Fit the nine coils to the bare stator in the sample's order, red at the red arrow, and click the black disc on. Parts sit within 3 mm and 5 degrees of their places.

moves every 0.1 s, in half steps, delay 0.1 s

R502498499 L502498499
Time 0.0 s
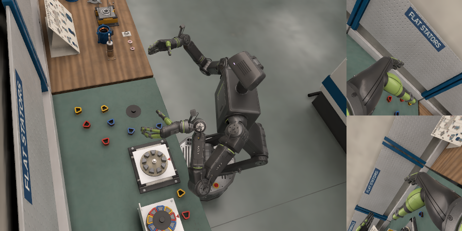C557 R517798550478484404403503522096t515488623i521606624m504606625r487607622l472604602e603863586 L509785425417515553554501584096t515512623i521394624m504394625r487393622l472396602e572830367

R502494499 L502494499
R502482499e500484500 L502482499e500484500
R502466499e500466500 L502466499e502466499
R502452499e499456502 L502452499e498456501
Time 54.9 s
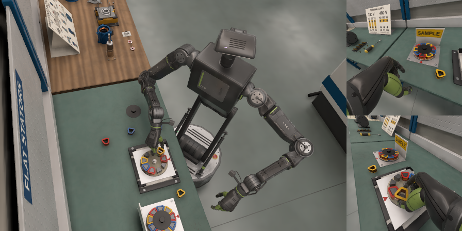C557 R526865426539589475449499414020t515523624i515570625m507545563r490542556l478542550e501842533 L597854357463591521549500587029t515484625i515423625m506457574r490460566l479461560e690792407

R499506502498498501500
R499510504
R499510504t500514497r499501500
R499510502
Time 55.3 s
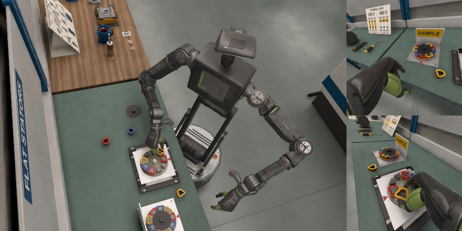C557 R526867426539588475449498414020t515523624i515570625m507545563r490542556l478542550e502842533 L597854357463591521549500587029t515484625i515423625m506457574r490460566l479461560e690792407

R499508502
R499508502
R499510502
R501510502
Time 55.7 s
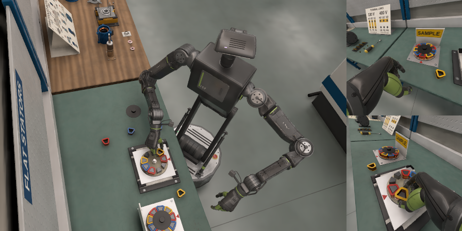C557 R525870426539588475449498414020t514523624i515570625m507545563r490543556l478542550e502842534 L597854357463591521549500587029t515484625i515423625m506457574r490460566l479461560e690792407

R499508502
R499508502
R499510502
R499510502
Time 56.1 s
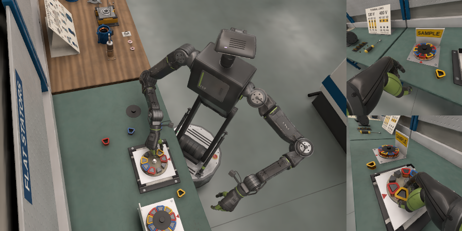C557 R525872426539588475449498414020t514523624i515570625m507545563r490543556l478542550e503843534 L597854357463591521549500587029t515484625i515423625m506457574r490460566l479461560e690792407

R499508502
R499508502
R501506502
hold
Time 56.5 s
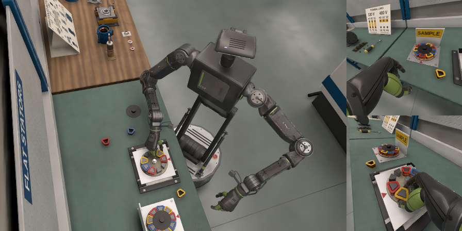C557 R525874426539588475449498414020t515523624i515570625m507545563r490543556l478542550e504843535 L597854357463591521549500587029t515484625i515423625m506457574r490460566l479461560e690792407

hold
Rt501512498i502489498
R499500502t500505499i501495499
R499498502t500499500i500501500
R501494502t500497500i500503500
R501482502t500496500i500505500
R497468505501500502500t500495500i500506500m500499504r500498504l500498503
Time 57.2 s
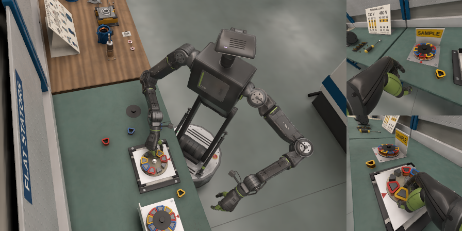C557 R525874426539589475449498414023t515521624i515572625m507545563r490543556l478542550e504843535 L597854357463591521549500587029t515484625i515423625m506457574r490460566l479461560e690792407

R482456517505496511500i500504500m500498507r500499503l500499503
R465450532512490522500t500498500m500499509r500498507l501498506
R447460550520484534500r500500504l501499503e443450503
R436476561522482544500m500501505r500500504l501498503e442446514
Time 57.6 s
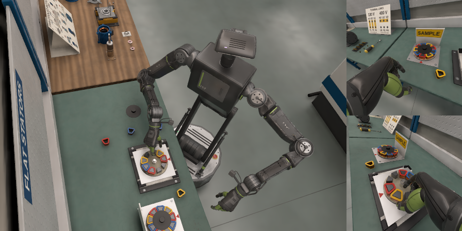C557 R521866430532593480452497412029t515516624i515577625m507543569r490542559l478540554e498839534 L597854357463591521549500587029t515484625i515423625m506457574r490460566l479461560e690792407

R429490567522480548500r500500502l501499503
R430500569522480550500r500500502
R432508569520480550500r500500502
R432516569518480549500l500500501
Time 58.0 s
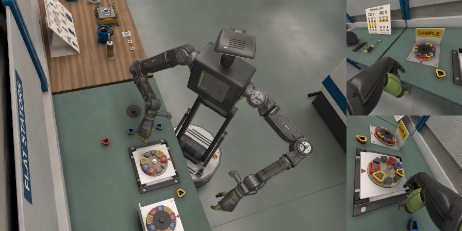C557 R505864444498600499466498406029t515516624i515577625m507544574r490541564l479539558e488828540 L597854357463591521549500587029t515484625i515423625m506457574r490460566l479461560e690792407

R433526566515480548500r500499501
R437534563513480546500
R449540554509484539500r500499501
R464542541506488529500
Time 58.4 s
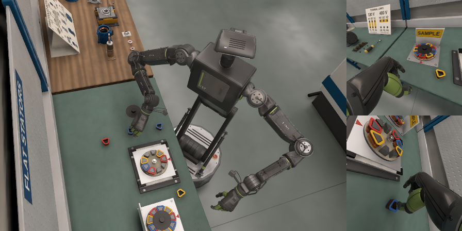C557 R489869459462592507481500402029t515516624i515577625m507544574r490541565l479538559e485819551 L597854357463591521549500587029t515484625i515423625m506457574r490460566l479461560e690792407

R480536524503494518500
R491526511
R499512504501500502500
R501502502
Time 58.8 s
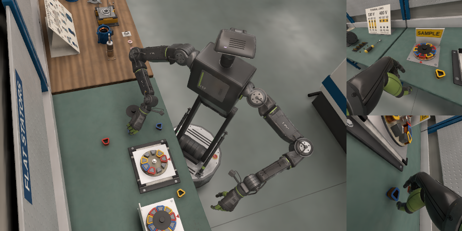C557 R483877465448585507486500401029t515516624i515577625m507544574r490540566l479539559e486818556 L597854357463591521549500587029t515484625i515423625m506457574r490460566l479461560e690792407

hold
hold
R501506502
R499514504498498499500
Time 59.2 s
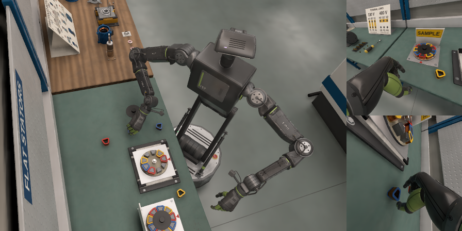C557 R483877465448585507486500401029t515516624i515577625m507544574r490540566l479539559e486819556 L597854357463591521549500587029t515484625i515423625m506457574r490460566l479461560e690792407

R499520504
R499524504
R501518502
R501510502t500506500i500495500
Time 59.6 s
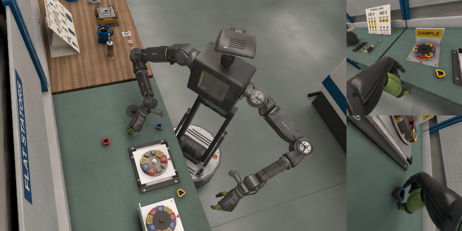C557 R483882465448585506487500401029t515516624i515577625m507544574r490540566l479539559e487820556 L597854357463591521549500587029t515484625i515423625m506457574r490460566l479461560e690792407

R501506502t500512500i500489500
R501504502t500512500i500488500
Rt500501500i500499500
R501500502t501505498i501495498m500500499r500500498l500501499
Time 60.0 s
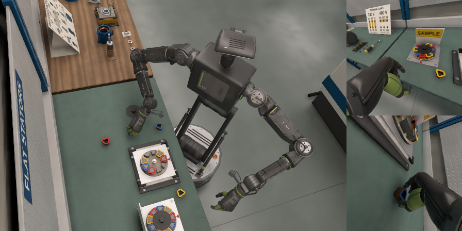C557 R483884465448585506487499401020t514522625i515571626m507544574r490540566l479539559e488821556 L597854357463591521549500587029t515484625i515423625m506457574r490460566l479461560e690792407

Rt502511497i502489497m500500497r500500497l501501497
Rt502513497i502487497
R501496502t502514497i502487497m500500497r500500497
R501484502i501487497m500500497r500500497l501500498
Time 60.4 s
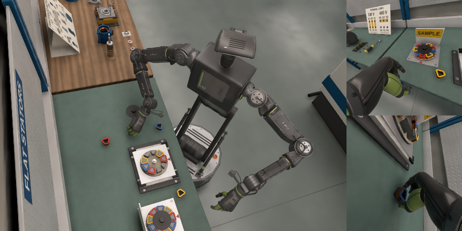C557 R483884465448585506487500401019t515523624i516571625m507544571r490540563l479539556e488821556 L597854357463591521549500587029t515484625i515423625m506457574r490460566l479461560e690792407

R502468499m500500497l500500498
R509440489500498500500m500500497r500500497l500500498e483480492
R521420478500496500500m500500497l500500498
R540416458500490500500m500500497r500501497l500501498 L501498502
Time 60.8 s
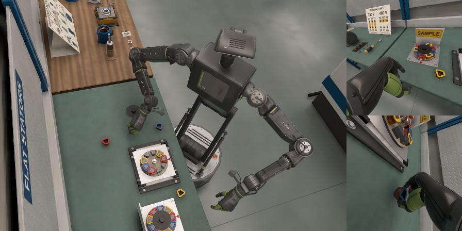C557 R484874463448585506488499401019t515523624i515571625m507544568r490540560l479540554e486818556 L597854357463591521549500587029t515484625i515423625m506457574r490460566l479461560e690792407

R561422437500486500500
R576442423502484499500t500513497m500500497r500501498l500501498
R585462416502482499500
R586482414500480500500e526546391
